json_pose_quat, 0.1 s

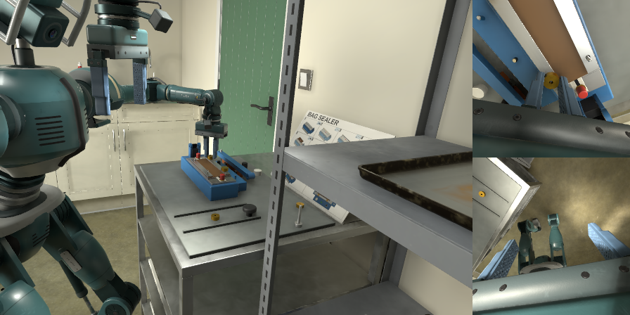R 379 -173 383, 0 0 -100, 0 -100 0, 110. L 371 434 103, 0 0 -100, -99 11 0, 22. Base. Camera 682 -690 481, -18 93 -31, 98 20 5
{"right": {"position": [0.379, -0.173, 0.383], "rotation": [0.000, -1.000, 0.000, 0.000], "gripper": 0.110}, "left": {"position": [0.371, 0.434, 0.103], "rotation": [0.000, -0.665, 0.747, -0.001], "gripper": 0.022}, "base": [0.000, 0.000, 0.000]}

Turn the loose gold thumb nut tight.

{"left": {"rotation": [0.000, -0.465, 0.885, -0.001], "gripper": 0.018}}
